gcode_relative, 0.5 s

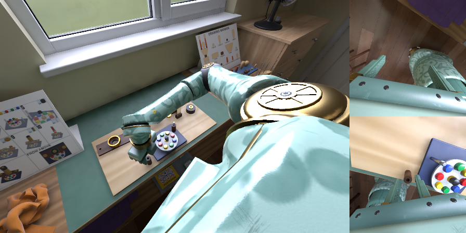R 365 -185 794, 0 0 -100, 24 -97 0, 37. L 243 297 673, 0 0 -100, 0 -100 0, 110. Base. Head -52 49. Camera 131 -61 1326, 40 -52 -76, -79 -61 0

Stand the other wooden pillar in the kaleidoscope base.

T1 G91 G1 X-0.1 Y-0.4 Z-18.3
